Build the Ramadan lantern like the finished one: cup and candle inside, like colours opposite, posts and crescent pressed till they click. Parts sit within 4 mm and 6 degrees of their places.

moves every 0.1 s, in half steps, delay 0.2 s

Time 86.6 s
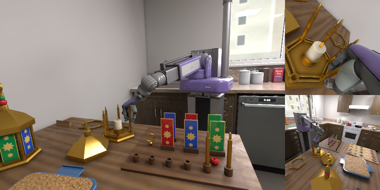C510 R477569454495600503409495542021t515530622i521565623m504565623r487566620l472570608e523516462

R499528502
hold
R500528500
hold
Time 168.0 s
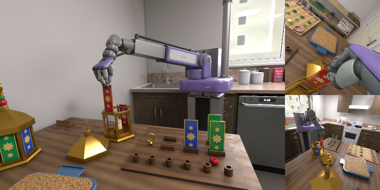C510 R457517430502600498458499409000t515541621i523553621m506553622r492529564l483531556e485472472

hold
hold
hold
R501518503
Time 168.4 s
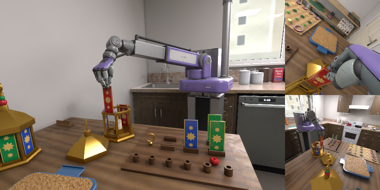C510 R457519430502600498458499409000t515541621i523553621m506553622r492529564l483531556e485473472

R501540503
R501564503
R502574501
R502582501
R502578501
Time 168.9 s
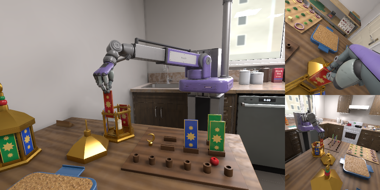C510 R457525430502600498458499409000t515541621i523553621m506553622r492529564l483531556e485479472

R499564502
R501548503
R501526503
hold
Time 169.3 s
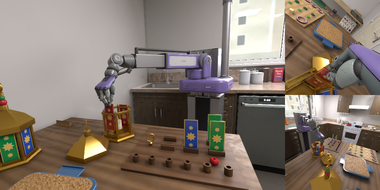C510 R457541430502600498458499409000t515541621i523553621m506553622r492529564l483531556e485492472

hold
hold
R499498502498500499500
R499498504t509546462m498474481
R499506504
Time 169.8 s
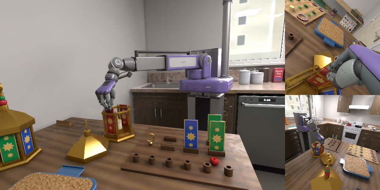C510 R457545430502600498458499409000t515541621i523553621m506553622r492529564l483531556e485495472

R501512503
R502510501
hold
hold
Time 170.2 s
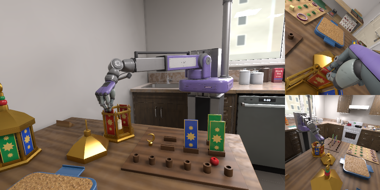C510 R457546430502600497458498409000t514541621i523553621m506553622r492529564l483531556e485496472

R501498503t506538475i495478489m498480487r500500499
Rt501515494i498492497m500493496
Rt500499500i500501500m500501500r499500500l499500500
Rr499500500l500500499
Rt500500499r500500499l501500500
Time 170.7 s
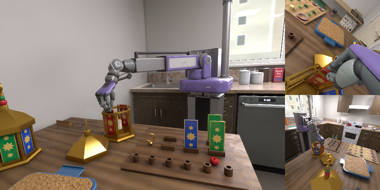C510 R457547430502600497458498409000t514540622i523554621m507554622r492529564l483531556e485497472

Rt500500499i500501500m500500499r501500500l501500500
Rt500498499i500502501m500503500
Rt500494500i500507502m500508500r500500503l500501504
Rt500493500i500508501m500509500r499500503l500500505
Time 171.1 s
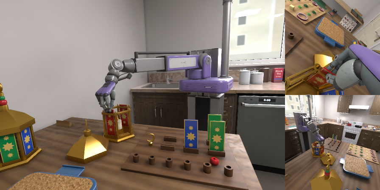C510 R457547430502600497458498409003t514538622i523556621m506556622r493529564l483530556e485497472

Rt501495500i500505501m500505500r499501509l499501510
R499496502t501498500i500501500m500501500l500500506
R502480501r500501504l500500506
R507462498t500501501r500501503l500500505
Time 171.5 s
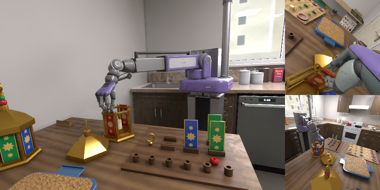C510 R457547430502600497458498409017t515531621i523563623m506564622r492529571l482531563e485497472

R530456488r500501503
R558462477500498500500r499501503
R586472464500496500500l500501502
R602480455500494500500
